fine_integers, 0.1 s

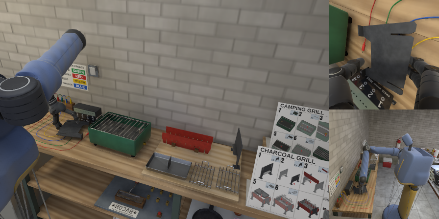R 713 23 59, 6 -46 -89, -13 88 -46, 107, tips 0 -65 177, 15 65 178, -15 65 178. Base. Camera -522 -771 932, 87 10 -48, 15 -99 5
71295,2306,5933,-2177,30174,-7387,10699,0,-6468,17655,1517,6465,17844,-1517,6497,17809,0,0,0

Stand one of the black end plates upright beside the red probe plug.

71387,2153,7425,-2159,29993,-7958,10507,0,-6553,17654,1517,6165,17844,-1517,6261,17731,4,13,6
